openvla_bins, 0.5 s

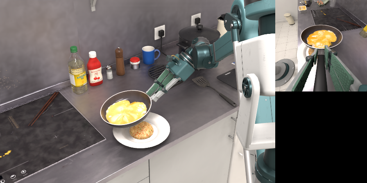R 81 15 1627, -67 72 18, -33 -51 79, 27. Camera 1081, -4 -83 -55

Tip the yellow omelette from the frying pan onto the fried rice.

220 110 129 133 137 116 0
